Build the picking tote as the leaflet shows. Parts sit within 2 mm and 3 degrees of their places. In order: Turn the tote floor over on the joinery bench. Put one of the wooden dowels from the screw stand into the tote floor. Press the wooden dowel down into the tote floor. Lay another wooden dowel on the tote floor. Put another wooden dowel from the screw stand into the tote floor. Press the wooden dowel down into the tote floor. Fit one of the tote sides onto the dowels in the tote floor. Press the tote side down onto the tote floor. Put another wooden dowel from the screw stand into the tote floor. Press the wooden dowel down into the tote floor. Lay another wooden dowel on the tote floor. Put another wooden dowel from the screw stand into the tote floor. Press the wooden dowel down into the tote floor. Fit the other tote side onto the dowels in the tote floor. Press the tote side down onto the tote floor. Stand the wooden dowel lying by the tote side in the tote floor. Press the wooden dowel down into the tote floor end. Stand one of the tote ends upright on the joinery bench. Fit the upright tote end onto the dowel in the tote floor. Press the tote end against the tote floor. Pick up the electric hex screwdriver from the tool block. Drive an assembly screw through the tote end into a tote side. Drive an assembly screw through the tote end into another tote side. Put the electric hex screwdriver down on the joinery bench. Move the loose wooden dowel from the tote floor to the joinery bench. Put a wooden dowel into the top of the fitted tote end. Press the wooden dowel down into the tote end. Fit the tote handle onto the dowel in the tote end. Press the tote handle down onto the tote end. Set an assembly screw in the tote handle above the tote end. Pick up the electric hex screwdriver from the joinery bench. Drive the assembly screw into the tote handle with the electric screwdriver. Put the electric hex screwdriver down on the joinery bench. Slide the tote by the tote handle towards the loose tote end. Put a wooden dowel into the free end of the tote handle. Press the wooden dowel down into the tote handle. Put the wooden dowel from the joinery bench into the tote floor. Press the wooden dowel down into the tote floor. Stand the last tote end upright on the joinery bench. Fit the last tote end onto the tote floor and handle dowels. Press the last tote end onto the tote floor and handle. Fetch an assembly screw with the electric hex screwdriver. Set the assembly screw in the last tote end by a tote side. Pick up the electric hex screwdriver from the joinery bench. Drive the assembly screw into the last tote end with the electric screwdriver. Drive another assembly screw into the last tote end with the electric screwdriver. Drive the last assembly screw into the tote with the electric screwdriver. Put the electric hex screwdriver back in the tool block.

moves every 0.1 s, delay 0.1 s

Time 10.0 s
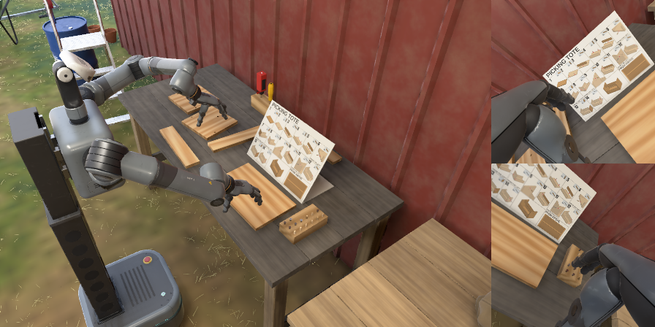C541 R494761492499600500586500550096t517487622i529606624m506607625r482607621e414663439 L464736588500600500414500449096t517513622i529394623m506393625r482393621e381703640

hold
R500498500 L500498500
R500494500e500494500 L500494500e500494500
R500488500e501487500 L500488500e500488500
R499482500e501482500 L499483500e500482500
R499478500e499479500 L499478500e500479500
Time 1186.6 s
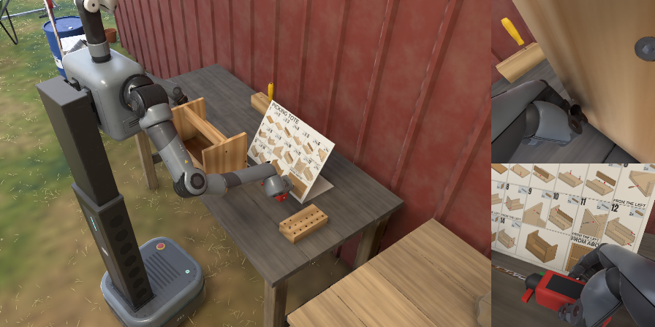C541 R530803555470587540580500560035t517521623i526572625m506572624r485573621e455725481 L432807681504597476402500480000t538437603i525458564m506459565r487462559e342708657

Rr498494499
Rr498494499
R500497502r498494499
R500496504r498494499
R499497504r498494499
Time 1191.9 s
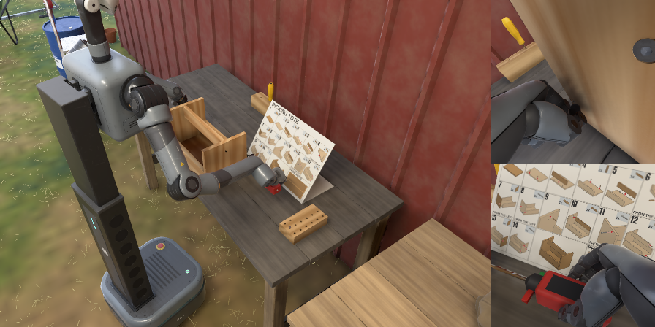C541 R523801563475589537581499559035t516520623i526571625m506572624r485572620e449727481 L431807681504597476402499480000t537436602i525457564m506459565r487462559e341708657

Rr498494499 Li500500501
Rr498494499 Li500501500
R498499503r498495499 Li500501500
Rr498495499
Rr498495499
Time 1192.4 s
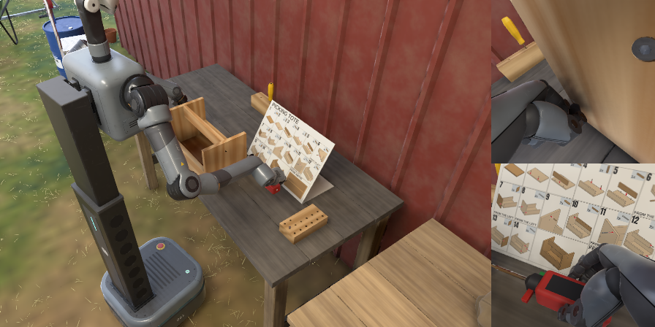C541 R523801563475589537581498559035t517520624i526571625m506572624r485572620e449727481 L431807681504597476402499480000t537436601i525457564m506459565r487462559e341708657

R498499502r498495499 Li500500501
R498499502r498495499 Lt500494495
R497499502r498495499
Rr497495499 Li500501500
R498499502r497495499 Li500501500
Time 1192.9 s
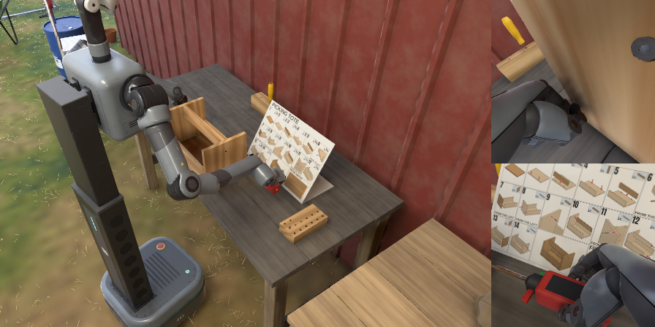C541 R523801564475589537581498559035t517520624i526571625m506572624r485572620e449727481 L431807681504597476402499480000t537436601i525457564m506459565r487462559e341708657

R498499503r497495500 Li500501500
Rr497495500 Li500500501
Rr497495500 Lt500494496i500500501
Rr498495499 Li500499500
Rr498494499
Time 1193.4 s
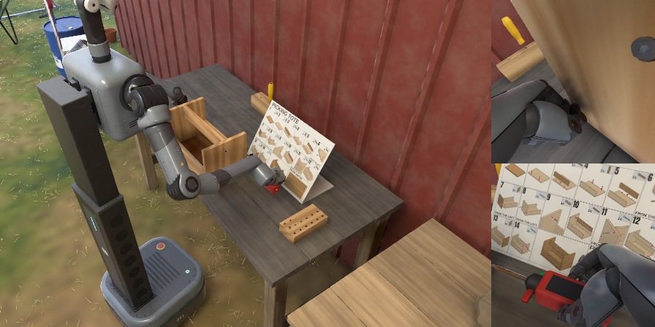C541 R523801564475589537581498559035t517520624i526571625m506572624r485572620e449727481 L431807681504597476402499480000t537435601i525456564m506459565r487462559e342708657

R498499503r498495499
Rm500483494r498495499 Lt499495496i500501501
Rr498495499
R497499502r498495499
Rr497495499
